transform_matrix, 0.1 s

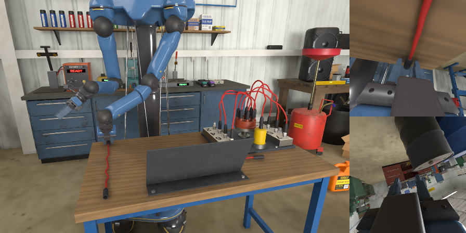R 434 -344 195, 62 -54 -56, 74 65 19, 40. L 335 -142 21, -53 -21 -82, 36 -93 0, 31. Base. Camera 1416 348 515, -95 -10 -30, -10 100 0
right matrix: -0.260 0.737 0.624 0.434 0.533 0.648 -0.544 -0.344 -0.805 0.191 -0.561 0.195; gripper: 0.040
left matrix: 0.765 0.361 -0.534 0.335 0.294 -0.933 -0.210 -0.142 -0.573 0.003 -0.819 0.021; gripper: 0.031
base: 0.000 0.000 0.000

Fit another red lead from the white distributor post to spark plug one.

right matrix: -0.260 0.737 0.624 0.434 0.533 0.648 -0.544 -0.345 -0.805 0.191 -0.561 0.195
left matrix: 0.766 0.362 -0.532 0.335 0.295 -0.932 -0.209 -0.142 -0.572 0.003 -0.821 0.017
